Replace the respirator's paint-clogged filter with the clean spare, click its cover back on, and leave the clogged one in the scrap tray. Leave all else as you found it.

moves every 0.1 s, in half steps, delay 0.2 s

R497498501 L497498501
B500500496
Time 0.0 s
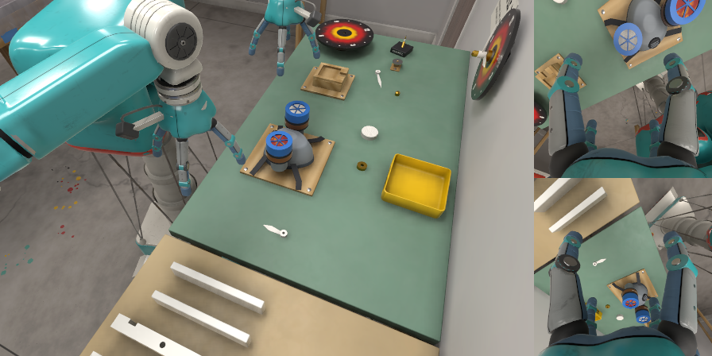C552 R468603341500600500514500599126t500427623i572500623m500572623r428500623e413563296 L507602417500600500485500401126t500573623i573500623m500427623r427500623e496561488

B502500486
B504500471
L497496496 B505499457
R497498496 B506498447
B507496439
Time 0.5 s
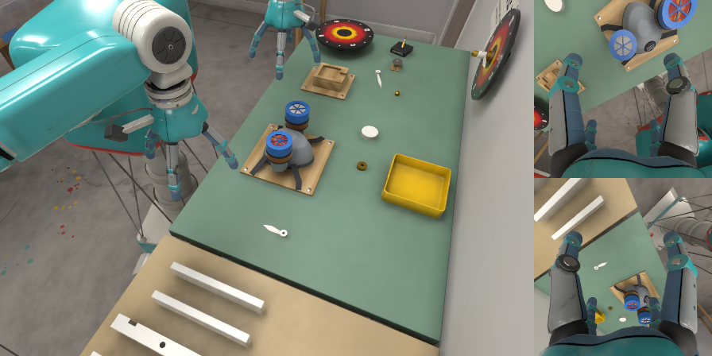C552 R464603338500600499519501598126t500427623i572500623m500572623r428500623e409563296 L506602413500600500479500402126t500573623i573500623m500427623r427500623e498561485

B509494433
B510492431
B510490436
R500498500 B508488441
L500498500 B508485445
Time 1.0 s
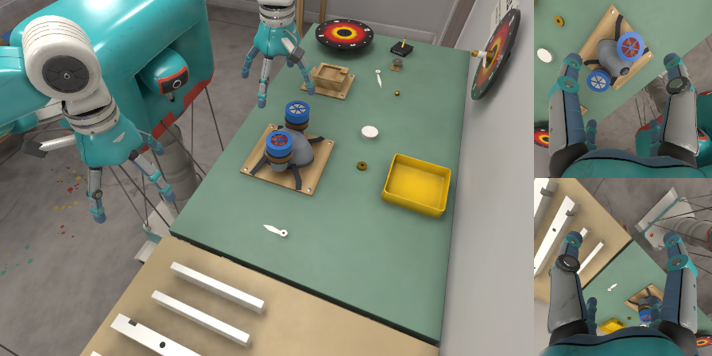C552 R441603327500600500544500590126t500427623i572500623m500572623r428500623e378563300 L501602387500600501455500411126t500573623i573500623m500427623r427500623e512561461

B507483450
B507481461
B505479472
R502496501 L501498503 B504478482
B503477490
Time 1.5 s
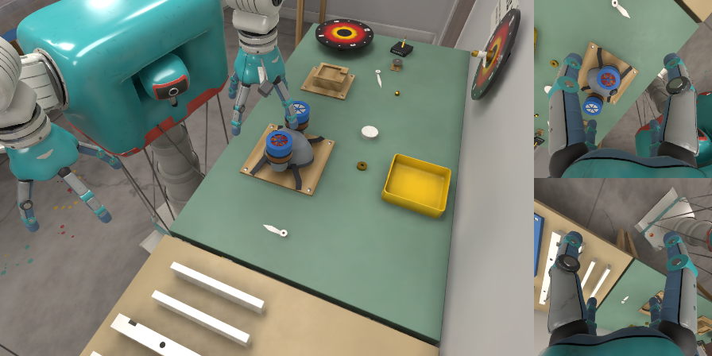C552 R422603323500600500562500578126t500427623i572500623m500572623r428500623e353563311 L493602369500600501437500423126t500573623i573500623m500427623r427500623e520561436

hold
L498496504
hold
R502498501
hold
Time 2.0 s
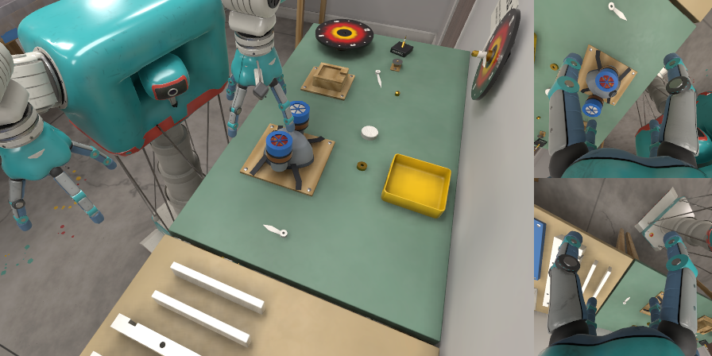C552 R420603323500600500563500577126t500427623i572500623m500572623r428500623e350563313 L493602368500600501436500423126t500573623i573500623m500427623r427500623e520561434

hold
hold
L500498500
hold
R499498502t500502500i498500500m500498500r502500500 L499498502t500497500i497500500m500503500r503500500 B500500500
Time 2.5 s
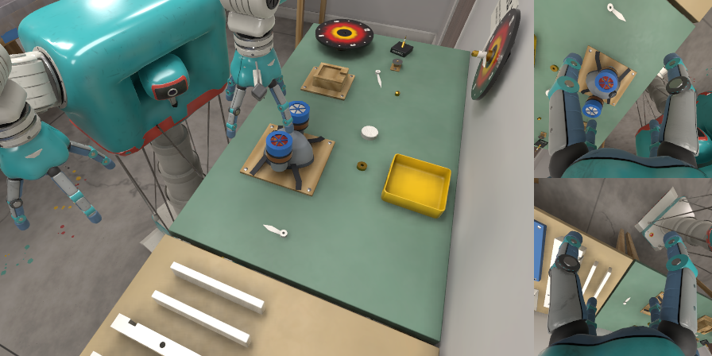C552 R420603323500600500564500577126t500427623i572500623m500572623r428500623e349563313 L493602368500600501435500424126t500573623i573500623m500427623r427500623e520561433

R511498510500498500500t500511500i489500500m500489500r511500500 L512500508500504500500t500489500i489500500m500511500r511500500
R524500525500494500500t500512500i488500500m500488500r512500500 L524502518500510500500t500488500i488500500m500512500r512500500
R553504532500490500500t500510499i489500499m500489499r511500499 L556506527500516500500t500490500i489500500m500511500r511500500
R575508538500486500500t500507499i490500499m500490499r510500499 L578514533500522500500t500493500i489500500m500511500r511500500
R580508551500484500500t500506500i489500500m500489500r511500500 L584514542500526500500t500494500i489500500m500511500r511500500
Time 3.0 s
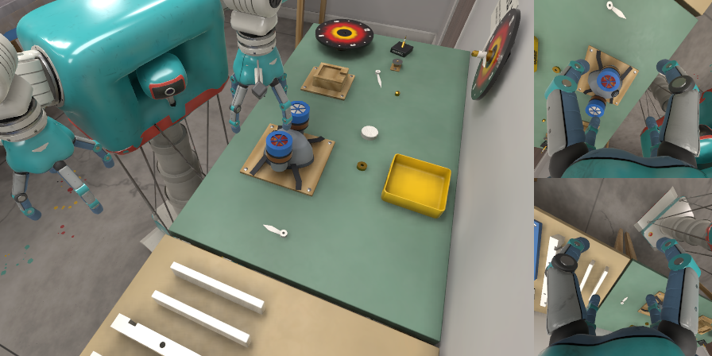C552 R422604327500600500562500578110t500438623i562500624m500562624r438500624e351562313 L495603370500600501431500428110t500562623i562500624m500438624r438500624e522561435

R575508560500484500500t500505500i489500500m500489500r511500500 L584512547498530499500t500495500i489500500m500511500r511500500
R578508559501486498500t500506500i495500500m500495500r505500500 L589516545498532499500t500495500i489500500m500511500r511500500
R582510555501486498500t500507500i496500500m500496500r504500500e601484506 L595518543500534500500t500493500i489500500m500511500r511500500
R584510556500484500500t500502501i496500500m500496500r504500500 L595518543501534498500t500492500i495500500m500505500r505500500
R583508558500484500500t500512500i476500496m500476496r524500496 L593516547501532498500t500491500i495500500m500505500r505500500
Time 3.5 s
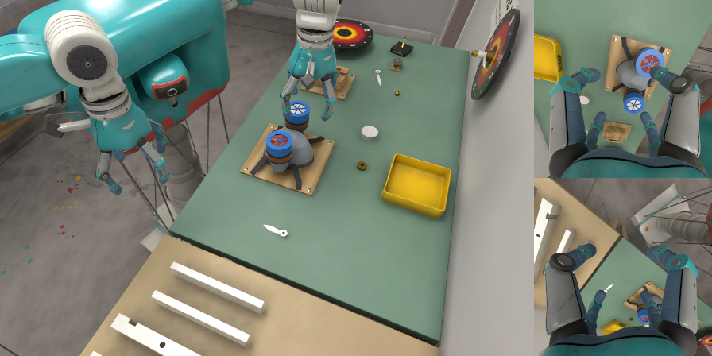C552 R446607340500600500550500586088t500447623i549500623m500549623r451500623e378559308 L520608380500600500415500448086t500553624i546500624m500454624r454500624e535567449

R583508558501484498500t500502500i499500500m500499500r501500500 L582514542500528500500t500491500i496500500m500504500r504500500
R583510558501484498500t500502499 L566510534500522500500t500498499i496500499m500504499r504500499
R583510558501484498500t500498500 L547506522501516498500t500487497i477500494m500523494r523500494
R583508558499484497500 L532504517501512498500t500497499i496500499m500504499r504500499
R583508558500484500500 L515500510t500498501i504500501m500496501r496500501
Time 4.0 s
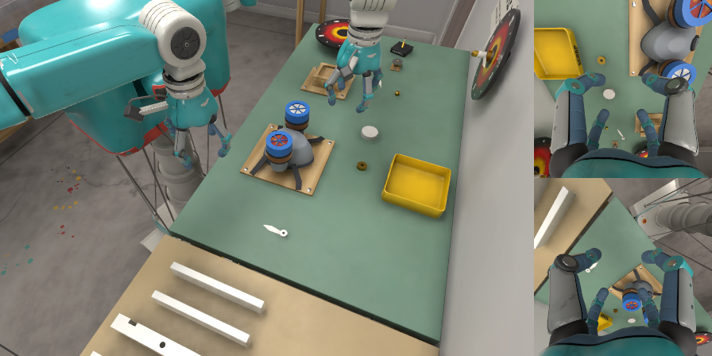C552 R469610354499600500536500593076t500454623i543500623m500543623r457500623e406557313 L542612390500600500404500471067t500542623i539500623m500461623r461500623e542572461

R583510558500484500500 Lt500503501
R584514556501484498500
R582516555501484498500
R572522550501488498500 Li501500500m500499500r499500500
R556528540499492497500
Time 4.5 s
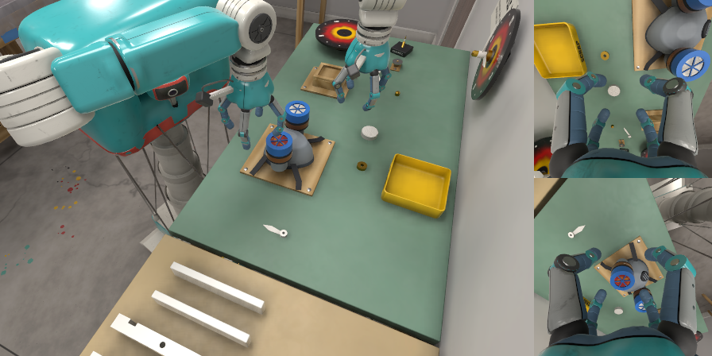C552 R492614369499600500522500598079t500454623i546500623m500546623r454500623e430560327 L546613392500600500403500475064t500539623i538500623m500462623r462500623e542573463

R534530525
R513528511
R501518503500500500500
R497508501
R499500502
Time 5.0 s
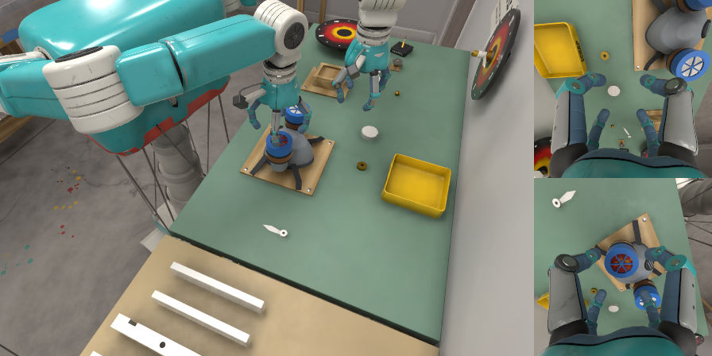C552 R503622376500600500517500599079t500454623i546500623m500546623r454500623e442566337 L546613392500600500403500475064t500539623i539500623m500461623r461500623e542573463

hold
hold
hold
hold
R497496501
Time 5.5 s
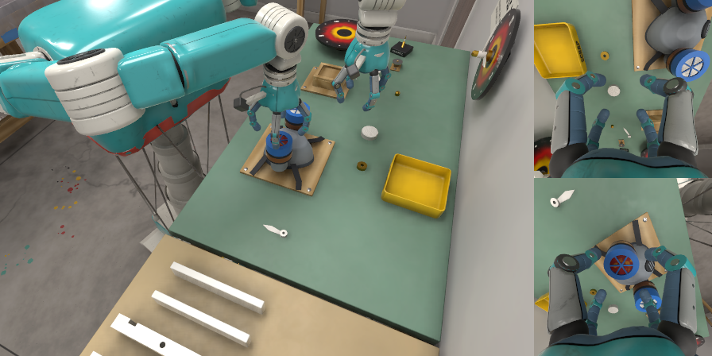C552 R503622376500600500517500599079t500454623i546500623m500546623r454500623e442566338 L546613392500600500403500475064t500539623i539500623m500461623r461500623e542573463

R495494502 L497494501
hold
hold
hold
R500514500t500505500i495500500m500495500r505500500
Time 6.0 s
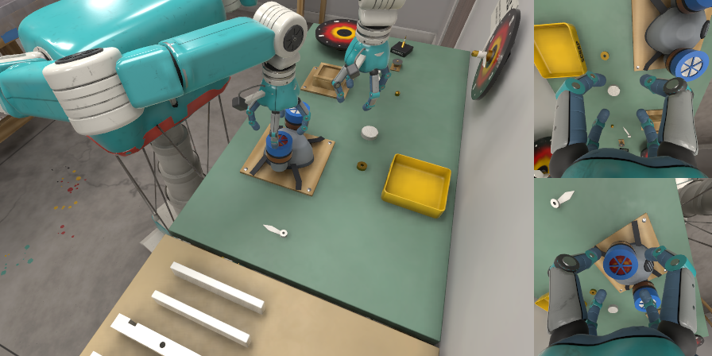C552 R503622376500600500517500599079t500454623i546500623m500546623r454500623e442566337 L545612392500600500403500475064t500539623i539500623m500461623r461500623e542573463

R499532497
R498536499t500505500i495500500m500495500r505500500
R497528501t500505500i495500500m500495500r505500500
R497520501t500505500i495500500m500495500r505500500
R497514501t500505500i495500500m500495500r505500500
